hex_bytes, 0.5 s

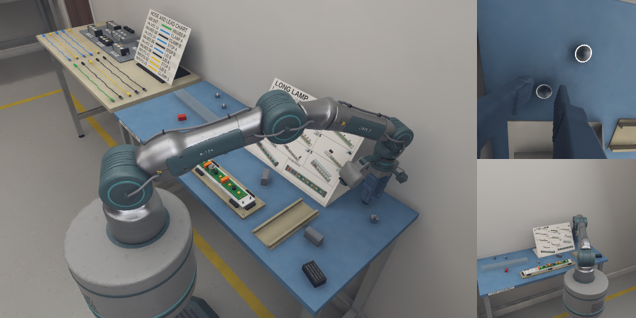R 431 814 789, -10 99 -6, -86 -12 -49, 35. Base. Camera 853, 1 64 77, 100 -1 0

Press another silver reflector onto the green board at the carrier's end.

7EB8018038008008009D9800800800
